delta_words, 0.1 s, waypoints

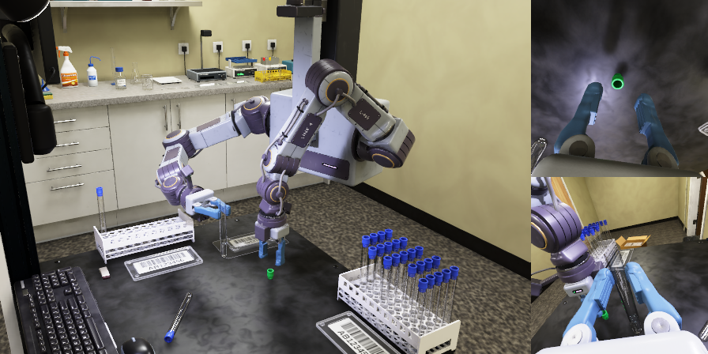R -99 489 1057, 72 0 -70, -70 0 -72, 14. L 23 609 1061, 1 100 0, 74 0 -67, 38. Base. Camera 673, 0 35 94, 100 -1 0

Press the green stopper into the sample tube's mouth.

R right 0 close 14 L left 1 down 3 tipaway 0 B500500500
